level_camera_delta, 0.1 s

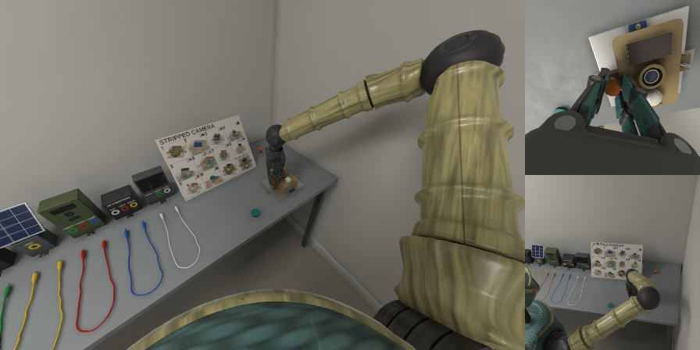R 55 577 617, 0 100 0, 100 0 9, 22. Base. Head -14 42. Camera 652, 0 67 74, 100 0 0

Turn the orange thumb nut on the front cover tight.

R500501499500553500492 B500500500
